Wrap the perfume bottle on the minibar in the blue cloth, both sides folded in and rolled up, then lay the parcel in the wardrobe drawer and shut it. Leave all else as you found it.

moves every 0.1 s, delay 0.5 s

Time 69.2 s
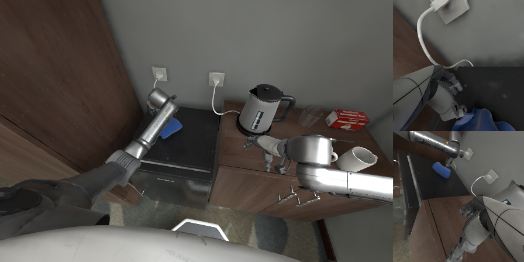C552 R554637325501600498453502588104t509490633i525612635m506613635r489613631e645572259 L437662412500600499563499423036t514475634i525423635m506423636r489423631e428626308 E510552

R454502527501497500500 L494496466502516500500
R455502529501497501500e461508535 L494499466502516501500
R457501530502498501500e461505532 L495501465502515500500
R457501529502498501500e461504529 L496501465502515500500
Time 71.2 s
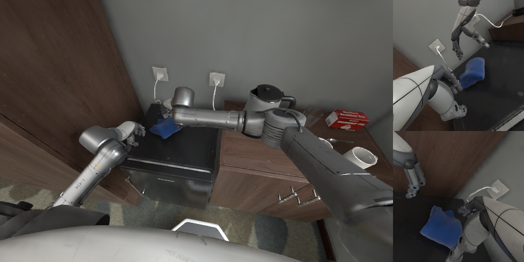C552 R462641383498600503437496577104t509490633i525612635m506613635r489613631e559585321 L427646353504599517475517405036t514475634i525423635m506423636r489423631e381627246 E510552

L501499498
R503499500
hold
hold
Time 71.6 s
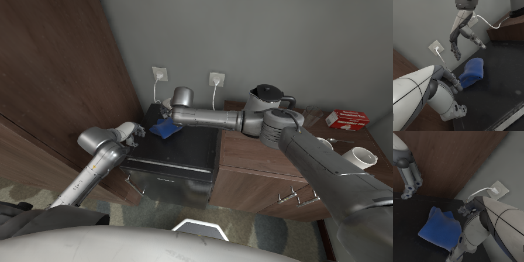C552 R462641383497600504437495577104t509490633i525612635m506613635r489613631e559585321 L427646353504598517474517405036t514475634i525423635m506423636r489423631e380626246 E510552

hold
R496505502
R492512506
R488519508
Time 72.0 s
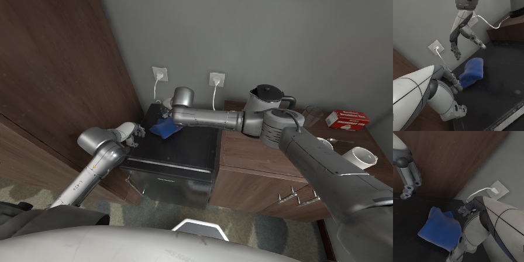C552 R462642383497600504437495577104t509490633i525612635m506613635r489613631e559585321 L427646353504598517475517405036t514475634i525423635m506423636r489423631e380626246 E510552

R488523509
R491524507501501501500
R495523503
R499522500
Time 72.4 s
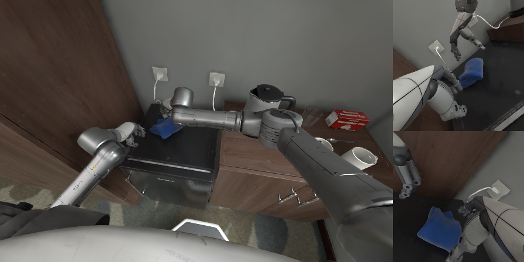C552 R461644385497600504437495577104t509490633i525612635m506613635r489613631e556586320 L427646353504599517475517405036t514475634i525423635m506423636r489423631e380626246 E510552

R501521499e490507496
R500521499e490502498
R501520499e490500499
R501516499500500500500e491500498
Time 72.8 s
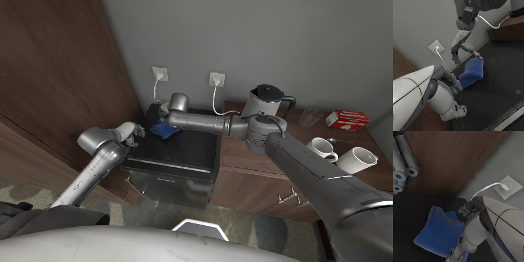C552 R457654388497600504437495578104t509490633i525612635m506613635r489613631e549589318 L427646353504599517475517405036t514475634i525423635m506423636r489423631e380626246 E510552

R501511499e492500499
R501506499
hold
hold
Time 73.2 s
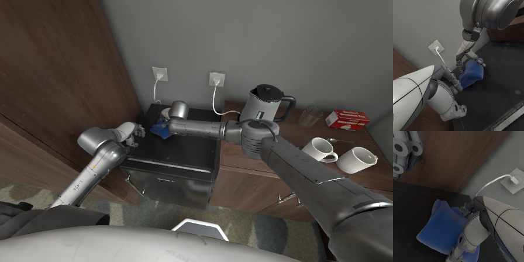C552 R456663388497600504437495578104t509490633i525612635m506613635r489613631e544592316 L427646353504599517475517405036t514475634i525423635m506423636r489423631e380627246 E510552

hold
Rt500501500
Rt501504501i500497501m500497500r500497500
Rt501507501i500495501m500495500r500495500
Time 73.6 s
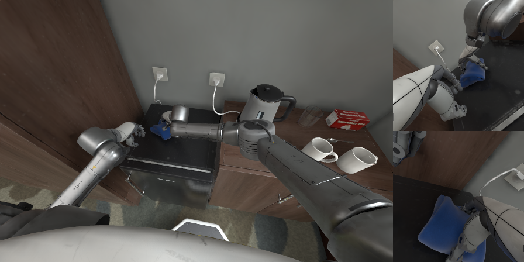C552 R456668388497600504437495578104t509489633i525612635m506613635r489613631e542592316 L427646353504599517475517405036t514475634i525423635m506423636r489423631e380626246 E510552

Rt501507501m500495500r500495500
Rt501505500i500497499m500495500r500495500
Rt501505500i500497499m500495500r500495500
Rt501505500i500497500m500495500r500495500
Rt501506500i500495500m500495500r500495500
Rt501506500i500494500m500495500r500495500
Rt501506500m500495500r500495500
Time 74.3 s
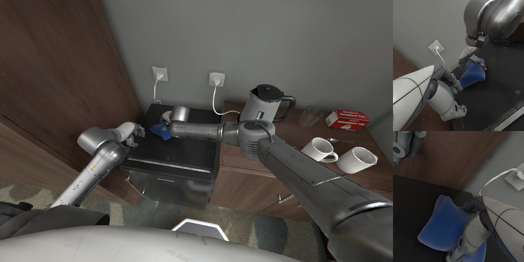C552 R456668388497600504437495578094t510496634i525607636m506607635r489607631e542592316 L427646353504599517475517405036t514475634i525423635m506423636r489423631e380626246 E510552

Rt501506500i500495500m500495500r500495500
Rt501506500i500495500m500495500r500495500
Rt501506500i500495500m500495500r500495500
Rt501505500i500495500m500495500r500495500
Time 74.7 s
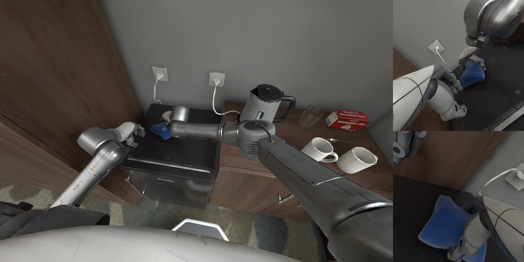C552 R456668388497600504437495578084t511502634i525602636m506601635r489602631e542592316 L427646353504599517475517405036t514475634i525423635m506423636r489423631e380626246 E510552

Rt501506500i500495500m500495500r500495500
Ri500495500m500495500r500495500
Rt501506501i500495500m500495500r500495500
Ri500495500m500495500r500495500
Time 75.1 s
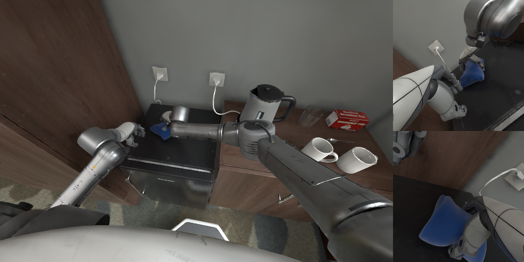C552 R456668388497600504437495578072t512507633i525595635m506595635r489596631e542592316 L427646353504599517475517405036t514475634i525423635m506423636r489423631e380626246 E510552

Rt500501500i500495500m500495500r500495500
Rt500499500i500495500m500495500r500495500
Ri500495500m500495500r500495500
Ri500495500m500494500r500495500
Rt500501500i500495500m500494500r500495500
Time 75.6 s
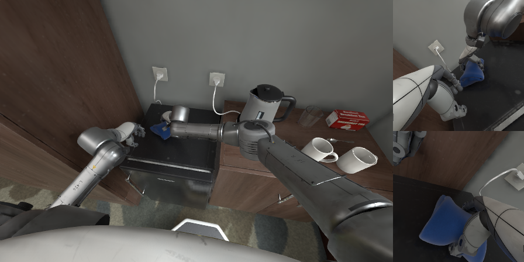C552 R456668388497600504437495578062t512511634i525590635m506588635r489589631e542592316 L427646353504599517475517405036t514475634i525423635m506423636r489423631e380626246 E510552

Ri500495500m500494499r500495500
Ri500495500m500493499r500495500
Rt500503500i500494500r500494500
Rm500494500r500494500
Ri500494499m500494499r500494499
